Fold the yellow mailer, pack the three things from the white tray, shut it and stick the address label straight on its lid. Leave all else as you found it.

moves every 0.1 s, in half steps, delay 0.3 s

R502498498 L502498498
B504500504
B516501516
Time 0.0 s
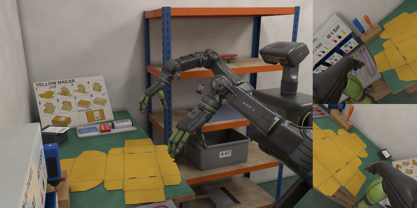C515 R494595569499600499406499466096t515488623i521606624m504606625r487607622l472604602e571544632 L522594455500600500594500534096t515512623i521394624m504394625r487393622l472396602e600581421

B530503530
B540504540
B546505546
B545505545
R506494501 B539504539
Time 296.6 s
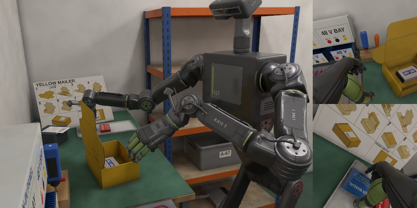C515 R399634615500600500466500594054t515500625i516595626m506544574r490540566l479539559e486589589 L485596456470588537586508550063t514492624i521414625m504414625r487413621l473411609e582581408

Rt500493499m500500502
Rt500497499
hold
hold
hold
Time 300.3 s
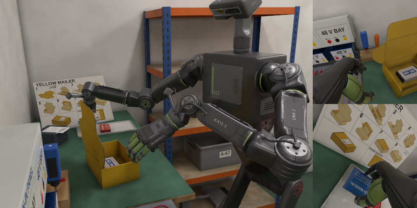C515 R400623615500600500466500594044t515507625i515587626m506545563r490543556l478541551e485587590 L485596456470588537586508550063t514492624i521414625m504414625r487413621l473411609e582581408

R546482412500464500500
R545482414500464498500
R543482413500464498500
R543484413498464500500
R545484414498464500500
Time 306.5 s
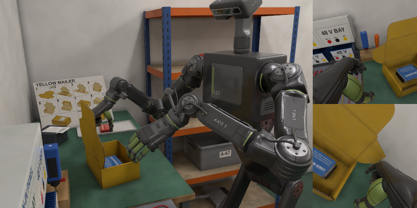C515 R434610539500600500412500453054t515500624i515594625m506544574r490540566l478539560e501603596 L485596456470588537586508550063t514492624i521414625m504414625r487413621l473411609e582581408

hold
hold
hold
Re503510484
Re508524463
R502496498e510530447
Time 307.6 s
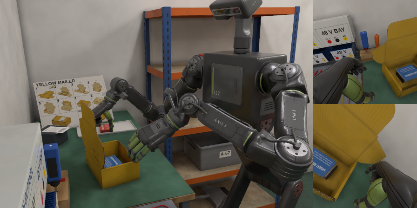C515 R435610539500600500412500453054t515500624i515594625m506544574r490540566l478539560e504609585 L485596456470588537586508550063t514492624i521414625m504414625r487413621l473411609e581581408

R495500542500502502500
R488502583500506502500t500501500i500499500
R487502597502508500500
R488502594502508500500e508496537
R489502590500508500500
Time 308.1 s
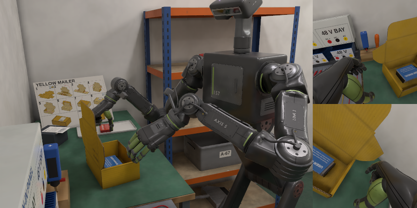C515 R433611545499600500411499454054t515500624i515594625m506544574r490540566l478539560e506611581 L485596456470588537586508550063t514492624i521414625m504414625r487413621l473411609e582581408

R489500588500508500500t500501500i500499500
R489502590500508500500
R490502592500508500500t500501500i500499500
R491500590502508500500
R489502590502508500500t500501500i500499500
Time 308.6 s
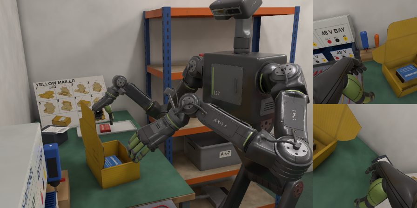C515 R429612571500600500408500461052t515501624i515592625m506544574r490540566l478539560e509610592 L485596456470588537586508550063t514492624i521414625m504414625r487413621l473411609e581581408

R489502590500508500500
R489500588500508500500t500502500i500498500
R489500590502508502500t500501500
R491502590502508502500t500501500
R491502590502508500500
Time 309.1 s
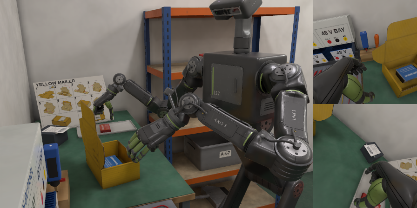C515 R426613596500600500405500468050t515502624i515591625m506544574r490540566l478539560e510606602 L485596456470588537586508550063t514492624i521414625m504414625r487413621l473411609e581581408

R490500584502508500500
R495498550
hold
R502496498
hold
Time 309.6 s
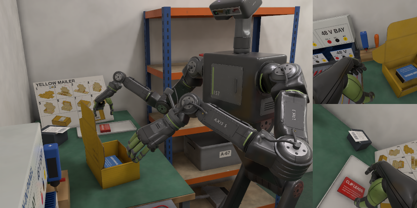C515 R422614620500600500403500475049t515503624i515590625m506544574r490540566l478539560e509600610 L485596456470588537586508550063t514492624i521414625m504414625r487413621l473411609e582581408

hold
hold
R504532501
R504564499500502500500t500501500e515526479
R505572497
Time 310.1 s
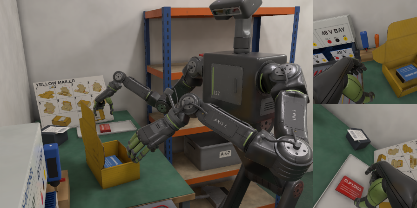C515 R422614620500600501403500475049t515503624i515590625m506544574r490540566l478539560e509599611 L485596456470588537586508550063t514492624i521414625m504414625r487413621l473411609e582581408

R504562499t500502500i500498500
R504550499
R502536498
R502518500
hold
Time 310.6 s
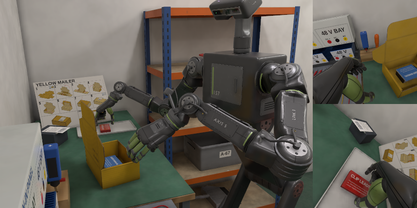C515 R422631620500600500403500476047t515504624i515589625m506544574r490540566l478539560e513605607 L485596456470588537586508550063t514492624i521414625m504414625r487413621l473411609e582581408

hold
Rt500507500i500492500
Rt500502500i500497500
Rt500507500i500492500m500500499r500500499l501500499
Ri500495500m500499500r500500499l501500500
Rt500505500i500494500r499500500
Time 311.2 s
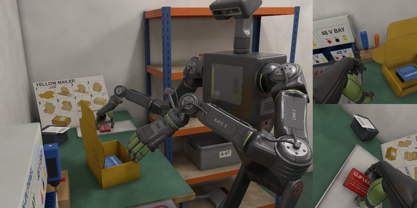C515 R422635620500600501403500476040t515509624i515583625m506544574r490540566l478539560e514606606 L485596456470588537586508550063t514492624i521414625m504414625r487413621l473411609e582581408

Rt500499500i500499500m500500501r500500501
Rt501505500i501494500m500500499r500500499
Rt501512499i501487499m500500497r500500497l500500497
Rt501518498i502483498
Rm500500497r500500497
Rt501519498i502482497m500500497r500500497l501500498
Ri501482497m500500497l501501498
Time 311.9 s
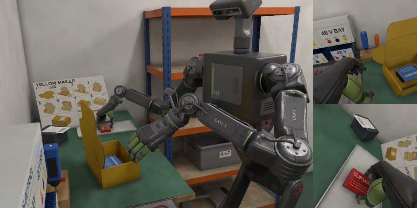C515 R422635620500600501403500476034t515512624i515579625m506543573r490540565l479539559e514606606 L485596456470588537586508550063t514492624i521414625m504414625r487413621l473411609e582581408

Rm500500497r500500497l501501498
R502494498m500500497r500500497l500500498
R502480498
R502462498m500500497r500501497l500500498
R504442499
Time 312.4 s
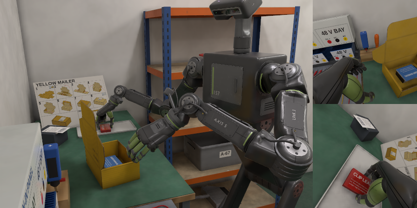C515 R422635620500600501403500476033t515513624i515578625m506543568r490540561l479540555e514606606 L485596456470588537586508550063t514492624i521414625m504414625r487413621l473411609e582581408

R504434499
R502454500m500501498r500501499l500501499
R502482498
R502496498
Rm500501499r499501499l500501499
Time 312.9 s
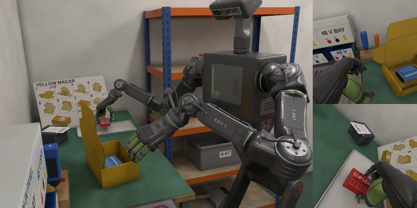C515 R423624620500600501403500476033t515513624i515578625m506543564r490541557l479540552e512603608 L485596456470588537586508550063t514492624i521414625m504414625r487413621l473411609e582581408

R504496493
R510490455500498500500
R517484414500494500500
R519480396500494500500
R519478394500494500500
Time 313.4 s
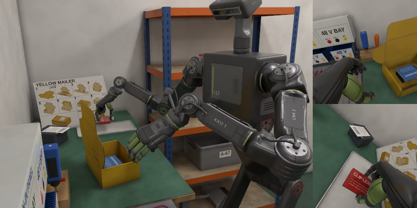C515 R423622618500600500403500476034t515513624i515578625m506545562r490542556l478542551e511603608 L485596456470588537586508550063t514492624i521414625m504414625r487413621l473411609e582581408

R519480394498494500500e499520459
R519482396498494500500e495518456
R519480396498494500500
R519480394500494500500
R519480396500494500500
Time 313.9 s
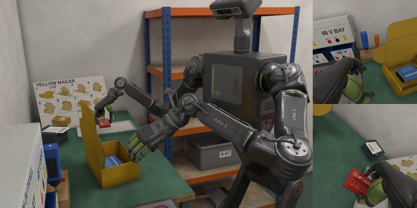C515 R428617587500600501405500470034t515513624i515578625m506545562r490542556l478542551e513610597 L485596456470588537586508550063t514492624i521414625m504414625r487413621l473411609e582581408

R521482396498494500500
R521482396498492500500
R523482396500492500500
R527486395500494500500
R531488396500494500500
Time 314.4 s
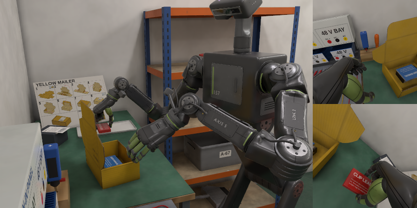C515 R432613561500600500406500465034t515513624i515578625m506545562r490542556l478542551e510612589 L485596456470588537586508550063t514492624i521414625m504414625r487413621l473411609e582581408

R534490399498492500500e494506441
R536494399498492500500e499508438
R540496400500492500500
R540500402500492500500
R537510406498492500500
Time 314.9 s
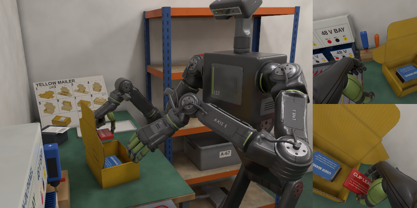C515 R440610532500600500409500459034t515513624i515578625m506545562r490542556l478542551e507613575 L485596456470588537586508550063t514492624i521414625m504414625r487413621l473411609e582581408

R531522413498494500500t500519497r500501500e505500479
R520542435e509504498
R511562459500498500500
R506560481
R503542495t501514498i502486498
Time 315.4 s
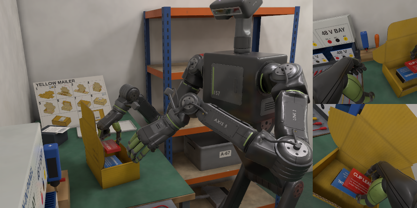C515 R449613506500600500412500453034t515513624i515578625m506545562r490542556l478542551e508614562 L486595456470588537586508550063t514492624i521414625m504414625r487413621l473411609e581581408

R502522502t500505500i500495500
Rt500499500i500501500
Rt500497500i500503500
Rt500495500i500505500
Rt500493500i500508500m500499505r500498503l501498502
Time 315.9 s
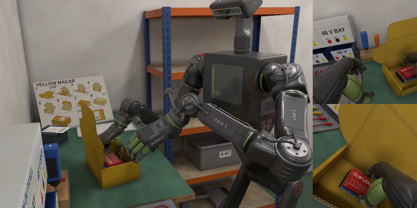C515 R450625502500600500412500452035t514512624i515579625m506545562r490543556l478542551e514617564 L486595456470588537586508550063t514492624i521414625m504414625r487413621l473411609e582581408

Rt501496500i500507500m500498507r500498506l500499503
Rt501499500i501506500m500498508r500499504l501498506
Rm500500506r500500503l500499503
Ri500499500m500500505r500500502
Rl500500502
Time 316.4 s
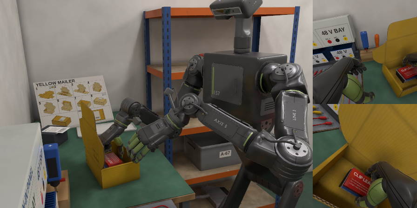C515 R450625502500600500412500452044t514506624i515587625m506543568r490541560l478541553e514617564 L486596456470588537586508550063t514492624i521414625m504414625r487413621l473411609e582581408

Rm500500502r500500502
Rr500500502
Rr500500502l501500502
Rr500500502
hold
R500498502r500499501
Rr500499501
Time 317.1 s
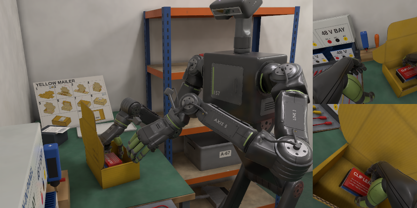C515 R450625502500600500412500452043t515506624i515587625m506543574r490541565l479540559e514617564 L486596456470588537586508550063t514492624i521414625m504414625r487413621l473411609e582581408

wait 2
Lt501501500i500499500m500501500l500499500
Lt500505501i498494501m500511498r500507499
Lt500512500i496487500m501533480r501524491l502519501
Lt500516499i495484498m501539461r502542469l506544486
Lt501515498i496487497m502529457r503539455l506549462
Lm501512472r502522456l503529451
Lr501506478
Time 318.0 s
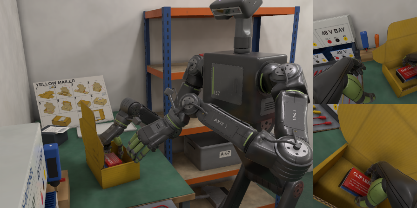C515 R450625503500600500412500452043t515506624i515587625m506543574r490540566l479540559e514617564 L486596456470588537586508550065t515497625i519408626m505428621r487422619l473414610e582581408

Lt500501500m500501494l500497486
Lm500500495r500499496l501499496
Ll501500498
Lr500500498
Lr500500499
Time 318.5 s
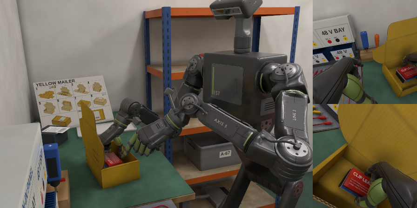C515 R450625503500600500412500452043t515506624i515587625m506543574r490540566l479540559e514617564 L486596456470588537586508550072t515512623i515395623m506457578r490461570l478461562e582581408

R502494502 Lt500498501i500502501r500500499
R503466503 L491492504
R506430501498500502500 L478486506t500497501i500504502
R510412502489502506500e465480503 L472484504t500496501
R516410501478504507500e475486513 L472484506t500495501i500505501
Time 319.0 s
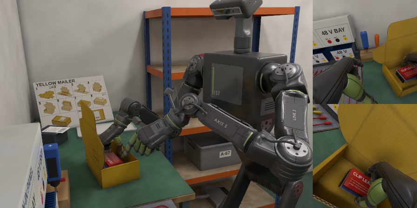C515 R450624503500600500412500452043t515506624i515587625m506543574r490540566l479540559e514617564 L485595456470588537586508550071t515512623i515395624m506457574r490460567l479461560e582581408

R522412503471506510500e491496502 L472482506500500500500t500494502i500508502
R522412501469506510500i500501500 L474484507t499500500i500501500
R522414501469504510500 L472482504t500497500i500502500
R520416500469504512500t500499500e489492504 L472482504t500489501i500510501m500500499r500500498l500500499
R522418501467506511500e486490509 L472484506t500500499i500501500m500499500r500500499l500501500
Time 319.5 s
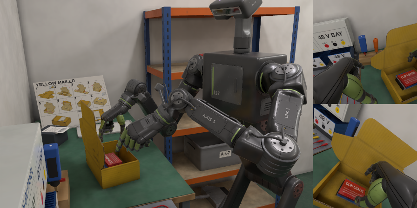C515 R454601502493598483411486457043t515506624i515587625m506543574r490540566l479540559e508613564 L477592457470588537586508550060t515505625i515403626m506457574r490460566l479461560e574579411

R520418500467506509500 L472484506t500499499i500502499r500500501l500501500
R516418493469504510500 L472482506t500501499m500500501r500500501l500500501e473484511
R506424481469506510500e480484487 L472482504t500497500i500505499e473482511
R487444458472506506500e478484489 L472484504t500495500
R469468438479504502500e476480489 L472484504t500495500i500506500
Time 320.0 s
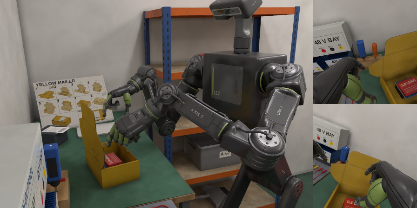C515 R459575501481586452412464470044t515506624i515588625m506543574r490540566l479540559e505612560 L468587459470588537586508550055t515501624i516407626m506456574r490460566l479462560e565575414

R457484427484502501500e480482479 L472484504500498500500i500505500
R450492428486502499500e483484476 L472482504t500496500i500506500
R468498450490500498500e489488485 L472484504t500496500i500505500
Re497496497 L472482506t500492500i500506500
R502498500 L474482507t500494500i500507500m500500499r500500499l500500499
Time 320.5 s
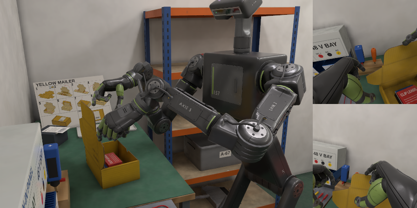C515 R451567486477575438412458481045t515506624i515588625m506543574r490540566l479540559e500607557 L461583460471588537586507551045t515495624i516414625m506457575r490460566l479461560e559572417

L474482507t501483499i501518498m500500497r500500497l500500497
L472482506t500497500i500503500m501500500r500499500l501500500
L472484504t499497500i499499500m500500501r500500501l500500501
L483488502t499502500
hold
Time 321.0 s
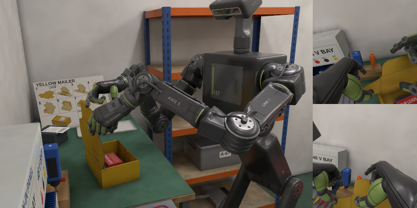C515 R448566481478574436411458482045t515506624i515588625m506543574r490540566l479540559e498606555 L452579461471588537586507551025t516483624i516429625m506456573r490460565l478461558e553568421

hold
hold
hold
hold
R495512497 L494522511
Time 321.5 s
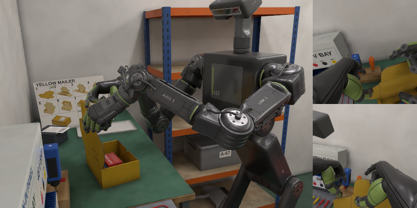C515 R448567481478574436411458482045t515506624i515588625m506543574r490540566l479540559e498606555 L449578461470588537586508551028t515483624i515424625m506457574r490460566l478461560e549566424

R490526492 L486546519
R493536494 L481552522
R506534501 L480540516
R526516514 L490522508
R544498522
R552496526500500498500
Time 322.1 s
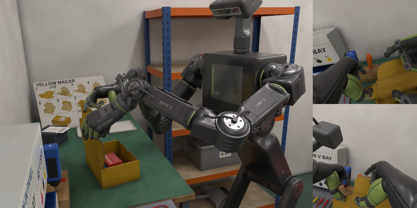C515 R446572480478574436411458482045t515506624i515588625m506543574r490540566l479540559e501608557 L446586465470588537586507551028t515483624i515424625m506457574r490460566l478461560e548570427

R552502526503498497500 Lt500498500
R548514525503496497500
R544522524503496497500 L500498498t500494500
R538532521503496495500i500496500 Lt500492500
R531542517503496495500i500494501
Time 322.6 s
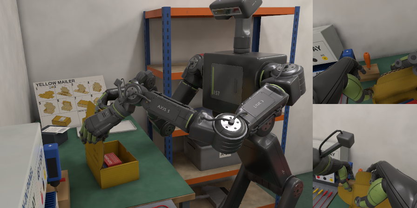C515 R456574486479574436411459481046t515506624i515590625m506543574r490540566l479540559e506612561 L444589466470588537586508551032t515487624i515424625m506457574r490460566l478461560e547572429

R522552511504496493500i499491501 Lt501491499
R511560506504496491500i499487501 Lt502490499
R498566500506496491500i498482502m500501501 Lt503489499
R489562495i499479502 Lt503494499
R489542494504498493500i499478502 Lt500502500
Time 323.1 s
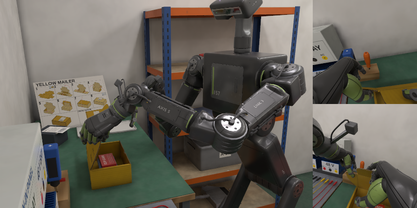C515 R465583491483576437410462478050t515506624i517600624m506543573r490540566l479540559e515617569 L445589466470588537586508551033t513488625i515424625m506457574r490460566l478461560e547572429

Ri499477501m499502502 Lt499505500
Ri498476501m499502503 Lt499505501
Ri498476500
R505506497i498476500m499503503
Ri498476500
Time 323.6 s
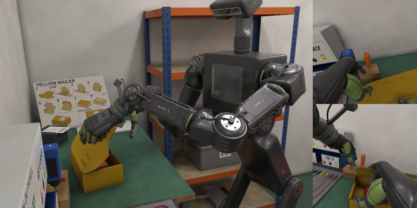C515 R464593491486577437410464476048t515506624i517595625m507542573r490540566l479540559e521620574 L444589466470588537586508551025t515480624i515424625m506457574r490460566l478461560e547571429

Ri498475500m499503503
Ri498474500m500503504
Ri498473499
Ri499473499m500504504
Ri499472499m499504504
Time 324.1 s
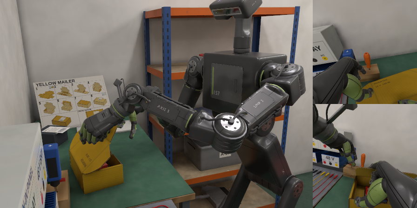C515 R464594491487577437409465476047t515506624i516593625m506543573r490540566l479540559e521620574 L444589466470588537586508551028t515483625i515424625m506457574r490460566l478461560e547571429

hold
Ri499475499
Rm499504505
hold
Rm498505505
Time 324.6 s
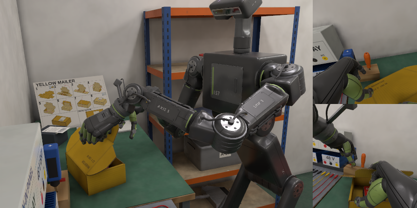C515 R464594491487577437409466476045t515506624i516589625m506543574r490540566l479540559e521620574 L444589466470588537586508551028t515483625i515424625m506457574r490460566l478461560e547571429

hold
Ri499474498
Ri498474498
hold
Rm499506505
hold
Rm499506506 L524498495495504503500
Ri497473498 L558500488488508508500
L581504483483512511500t500499500i500501501e559516443
L588506482481516510500
R496494499509496504500t500504500i498488500m500502502 L576510488479520510500t500495500i500503500l501500499
R485478501516490512500t500508500i499489500m500501499r500501498l500500499 L558518498479524510500t500499500i500501500l501500500
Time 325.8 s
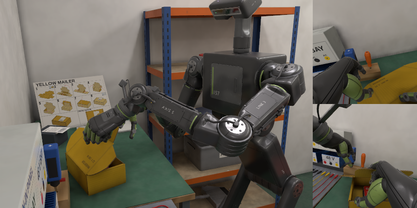C515 R464594491487577437409466476045t515506624i516589625m506543573r490540566l479540559e521620574 L452589464468589533587514547028t515483625i515424625m506457574r490460566l478461560e555574421

R477466503520486519500t500515500i500483500m500500497r500500497l500500497e435468508 L541524507481528510500t500499500i500502500
R472464504520486521500t501522498i501474498m500500497r500500497e434464512 L532526511483530511500i500501500
R472464504518486522500t501519498i501475498m500500497r500500497 L526528512484530509500t500499500
R474466505515486526500t500492500i499499500m500501504r500500502l500499502 L524528513484530509500
R472466504512488527500t499487501i498501500m499502506r500500502 L522528513484530509500i500502500
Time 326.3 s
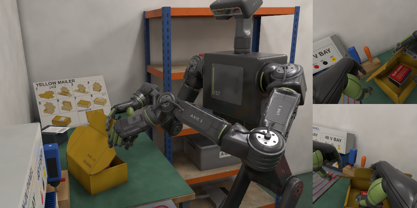C515 R461590491484580442414460468037t515513624i516588625m507542571r490540564l479540558e513616575 L467594462465591524592529526024t515480625i515425626m506457574r490460566l479461560e568577413

R471468502511490525500i498503500m499503508 L519530514484532509500
R470470498507496522500t500498500i499496500m499503507r500500502l500500502 L511530517486532509500t500496499i500505499r500500499l500500499
R468472495504502517500t500501500i499493500m499503506 L501530516488532508500t500499500i500501500r500499500l500500499
R475478494501504513500i499492500m499503506 L490530518489532506500t500497499i500504499r500500499
R488486497501502506500i499491500m499504505 L481532520490534506500t501494499i501507499m500500498r500500498l500500499e471466500
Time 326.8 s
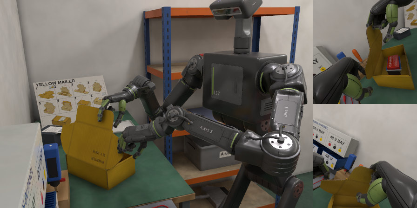C515 R452582492472582451429448453032t515515624i515583625m507541570r490540565l478539559e502609579 L473602465463591519592538493023t515479625i515427626m506457574r490460566l479461560e575578409

Rm500505505l501500500 L474530523492534507500t500498500i500503500m500500499r500501500l500500501
Ri499491500m500506505 L473528523495532505500t500494499i500506499m500500498r500500499l500500499
L476522517495526505500t499503501i499496501m500500501r500500501l500500501e456460513
Ri500491500m499506505 L487508505
Rm499506505 Lt500504501
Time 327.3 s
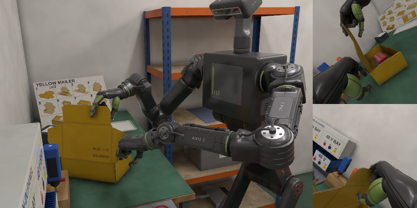C515 R446578491464581454433443453030t515516624i515581625m506541573r490540566l478539560e498606577 L469611471464591521582542461014t516474624i516434625m506457573r490460565l479461559e570572409

L504498501500502500500i500499500
hold
Ri498494499
Rm499502502
hold
